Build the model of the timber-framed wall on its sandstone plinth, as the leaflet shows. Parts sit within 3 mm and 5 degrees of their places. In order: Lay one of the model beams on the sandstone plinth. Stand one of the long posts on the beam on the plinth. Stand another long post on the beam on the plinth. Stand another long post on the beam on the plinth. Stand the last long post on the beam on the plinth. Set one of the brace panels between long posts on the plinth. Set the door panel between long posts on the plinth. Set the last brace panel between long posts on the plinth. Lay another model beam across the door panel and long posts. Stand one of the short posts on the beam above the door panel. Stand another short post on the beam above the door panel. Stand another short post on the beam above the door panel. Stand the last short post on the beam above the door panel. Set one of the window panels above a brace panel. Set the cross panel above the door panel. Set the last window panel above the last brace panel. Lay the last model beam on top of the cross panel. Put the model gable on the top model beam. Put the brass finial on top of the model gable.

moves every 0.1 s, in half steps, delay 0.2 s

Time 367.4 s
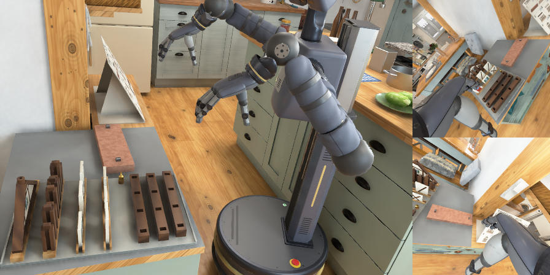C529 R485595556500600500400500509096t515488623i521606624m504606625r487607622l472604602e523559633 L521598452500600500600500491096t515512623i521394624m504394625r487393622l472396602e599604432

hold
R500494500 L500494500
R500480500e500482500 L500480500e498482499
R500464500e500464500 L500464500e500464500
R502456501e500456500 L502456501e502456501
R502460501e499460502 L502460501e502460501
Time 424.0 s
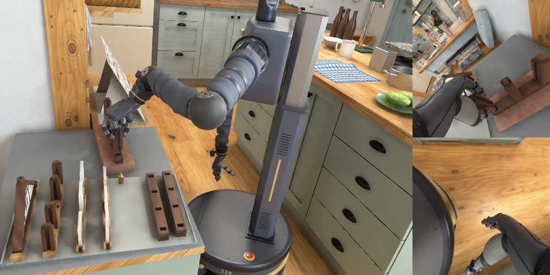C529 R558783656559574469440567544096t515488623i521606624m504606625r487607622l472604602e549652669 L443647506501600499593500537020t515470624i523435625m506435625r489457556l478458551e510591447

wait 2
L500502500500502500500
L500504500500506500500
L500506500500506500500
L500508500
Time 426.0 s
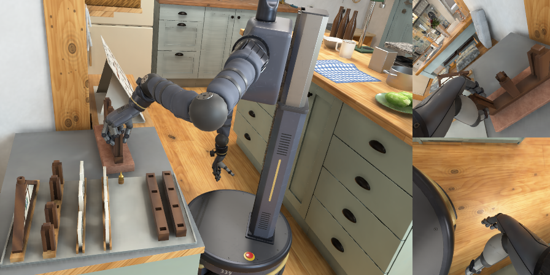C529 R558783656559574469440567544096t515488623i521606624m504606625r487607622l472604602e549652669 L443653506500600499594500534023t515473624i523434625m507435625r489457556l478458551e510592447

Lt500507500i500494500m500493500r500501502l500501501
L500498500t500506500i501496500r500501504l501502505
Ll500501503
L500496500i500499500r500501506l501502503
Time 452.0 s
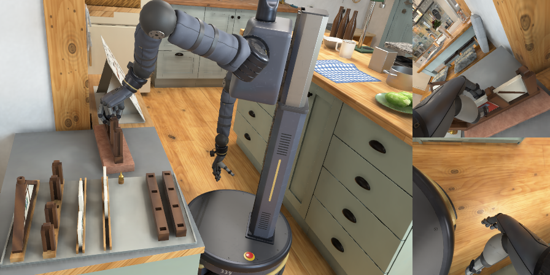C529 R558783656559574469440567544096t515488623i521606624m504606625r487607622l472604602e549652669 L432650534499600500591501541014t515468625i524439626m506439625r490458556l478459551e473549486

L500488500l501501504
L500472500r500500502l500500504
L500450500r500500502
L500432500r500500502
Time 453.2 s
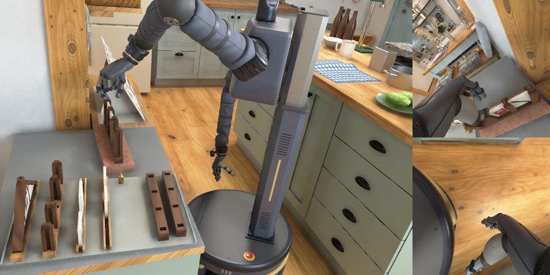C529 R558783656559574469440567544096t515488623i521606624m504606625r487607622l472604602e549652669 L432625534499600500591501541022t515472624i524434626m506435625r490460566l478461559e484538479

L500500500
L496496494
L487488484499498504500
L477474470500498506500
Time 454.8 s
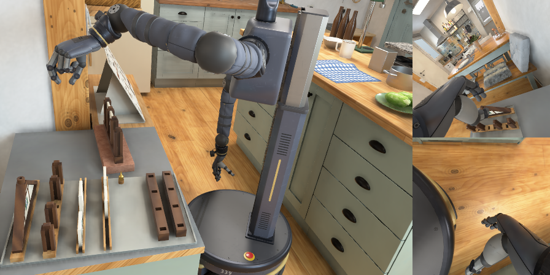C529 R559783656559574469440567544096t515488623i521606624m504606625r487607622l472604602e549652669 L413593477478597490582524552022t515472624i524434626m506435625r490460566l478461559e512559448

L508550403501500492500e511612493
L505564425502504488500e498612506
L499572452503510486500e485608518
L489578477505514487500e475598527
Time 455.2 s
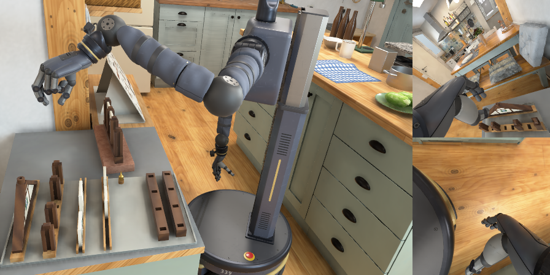C529 R558783656559574469440567544096t515488623i521606624m504606625r487607622l472604602e549652669 L415599451482598491582521554022t515472624i524434626m506435625r490460566l478461559e517582444

L484578496505516487500e468590535
L478572513505520487500e461578541
L474564529504522489500e460566545
L474552535503520493500e461552543
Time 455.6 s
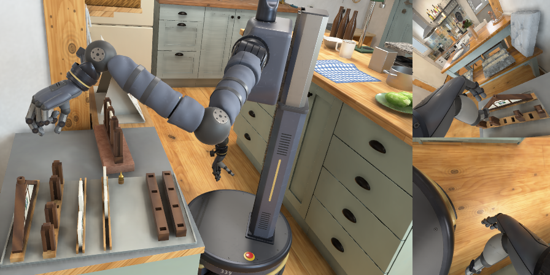C529 R558783656559574469440567544096t515488623i521606624m504606625r487607622l472604602e549652669 L414615445491599496588510547022t515472624i524434626m506435625r490460566l478461559e512604449

L475542538503518493500e464542540
L479534535500516494500e468530533
L483524530500514496500e477522528
L488514521501510498500e484514520
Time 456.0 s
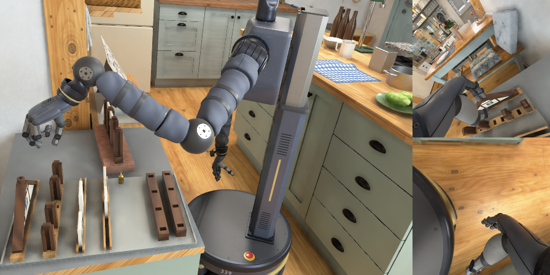C529 R558783656559574469440567544096t515488623i521606624m504606625r487607622l472604602e549652669 L409627452498600500594502533022t515472624i524434626m506435625r490460566l478461559e504616458

L493506512
hold
L500498500500500500500
hold
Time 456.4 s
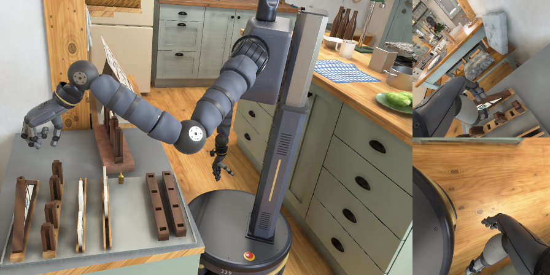C529 R558783656559574469440567544096t515488623i521606624m504606625r487607622l472604602e549652669 L406631457500600500597500526022t515472624i524434626m506435625r490460566l478461559e500619462

hold
L516504491
L534510483
L555516472
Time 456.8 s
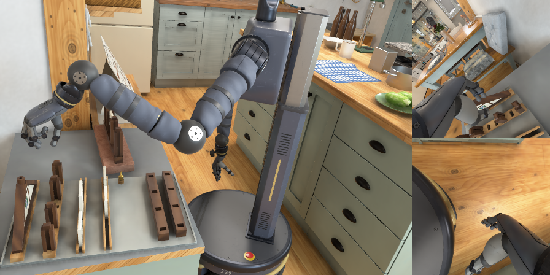C529 R558783656559574469440567544096t515488623i521606624m504606625r487607622l472604602e549652669 L406631457500600500597500526022t515472624i524434626m506435625r490460566l478461559e500619462

L571520464
L581526460
L581534460
L566548467
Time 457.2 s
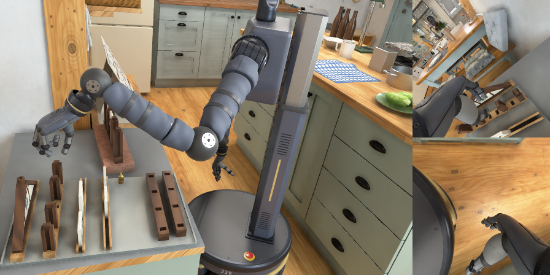C529 R558783656559574469440567544096t515488623i521606624m504606625r487607622l472604602e549652669 L417634451500600500597500526022t515472624i524434626m506435625r490460566l478461559e511622459

L543560477
L521556489
L506544496
L500528500
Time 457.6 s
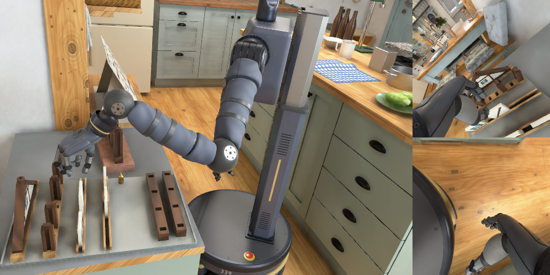C529 R558783656559574469440567544096t515488623i521606624m504606625r487607622l472604602e549652669 L430643444500600500597500526022t515472624i524434626m506435625r490460566l478461559e525630460

L499518502
hold
hold
L500500500
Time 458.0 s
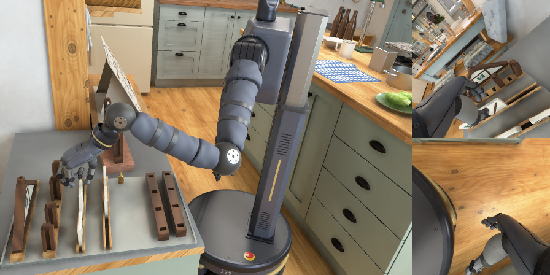C529 R558783656559574469440567544096t515488623i521606624m504606625r487607622l472604602e549652669 L431650444500600500597500526022t515472624i524434626m506435625r490460566l478461559e527633461

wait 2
L499514502500498500500
L500530504
L500540504500498500500
L500540500t500495500i500506499m500504500
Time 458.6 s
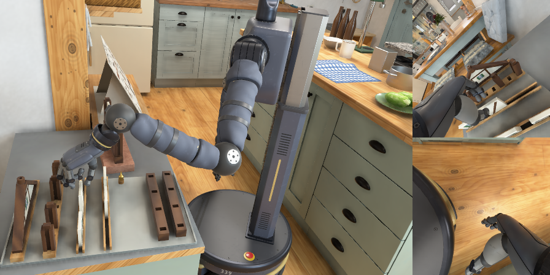C529 R558783656559574469440567544096t515488623i521606624m504606625r487607622l472604602e549652669 L431652444500600500596500526022t515472624i524434626m506435625r490460566l478461559e527634462

L500532500i500507499
L500524500t500495500i500506500m500505500
L500512500t500495500i500504500m500505500
Lt500495500i500505500m500505500
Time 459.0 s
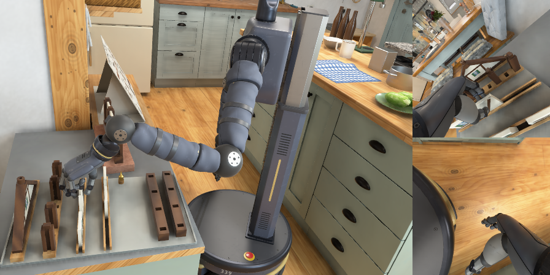C529 R558783656559574469440567544096t515488623i521606624m504606625r487607622l472604602e549652669 L431660444500600500596500527013t515467625i524440625m506438625r490460566l478461559e529637464

Lt500495500i500505500m500505500
Lt500500499m500505500
Lt500496498i499501499m500501499
Lt501491497i499503498m500502498r500500498l501500499
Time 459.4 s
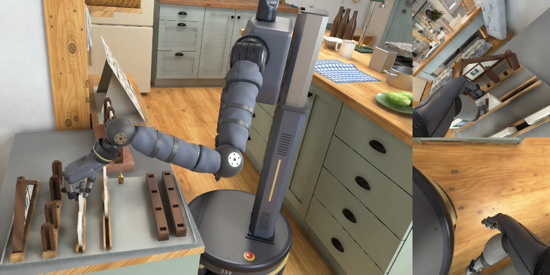C529 R558783656559574469440567544096t515488623i521606624m504606625r487607622l472604602e549652669 L431661444500600500596500527005t515464625i524444626m506443626r490460566l478461559e529637465

Lt501486496i499504498m500503498r500500497l501500497
Li499505498r500500497
L500496500m499505498r500500497l501500497
L500480500i499506498r500500497
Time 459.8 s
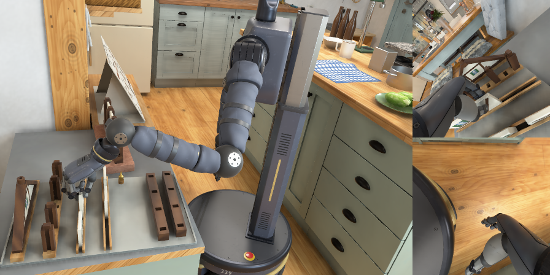C529 R558783656559574469440567544096t515488623i521606624m504606625r487607622l472604602e549652669 L431661444500600500596500527004t515463624i524444625m506444625r490460564l479460558e529637465

L500460504r500500497l500500498
L501440520r500500497l500500498
L505428538500498500500
L509430563500496500500r500499497l500499498
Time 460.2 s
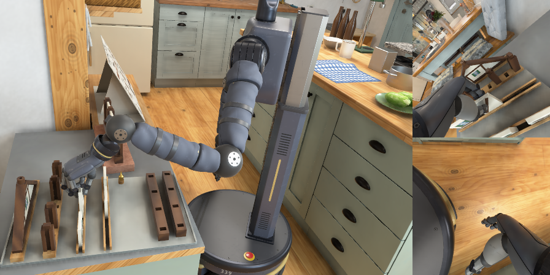C529 R558783656559574469440567544096t515488623i521606624m504606625r487607622l472604602e549652669 L431657444500600500596500527003t515462624i524444625m506443625r490460561l479460555e528636464

L510438583
L511446592500496500500
L510448593r500499499l500499499
L512450594501496498500
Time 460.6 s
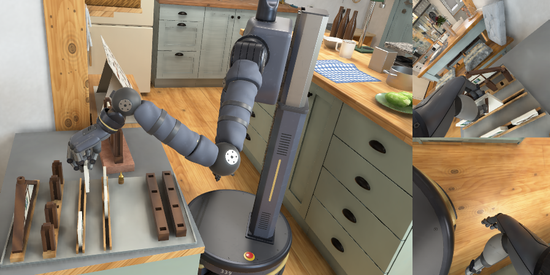C529 R558783656559574469440567544096t515488623i521606624m504606625r487607622l472604602e549652669 L433643457500600500596500529003t515462624i524444625m506443625r490459557l479460552e526634463

L512450594
L510448593501496498500m500505497r499499499e452472493
L509448595e450444473
L509448595500498500500e450420462
